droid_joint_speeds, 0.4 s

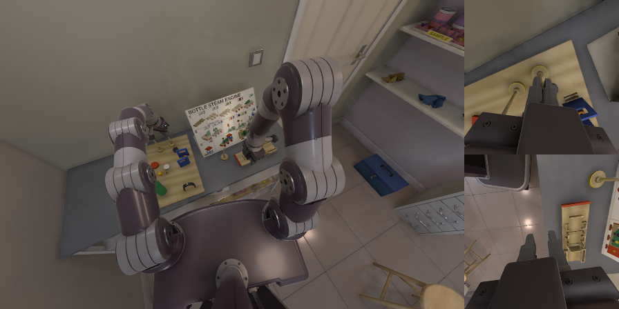R joints -4 14 17 128 -1 20 -103, 342 -170 203, 1 -1 -100, 95 31 0, 24. L joints 9 69 7 48 10 45 -39, 657 258 119, 21 -9 -97, -39 -92 0, 6. Torso joints 796. Base. Camera 10 -13 837, 51 -10 -85, -19 -98 0

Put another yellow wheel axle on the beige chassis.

[0.00, 0.00, 0.00, 0.00, 0.00, 0.00, 0.00, 0.75, 0.00, -0.11, -0.01, 0.05, -0.01, 0.07, -0.06, 1.00, 0.000, 0.000, 0.000, 0.000]
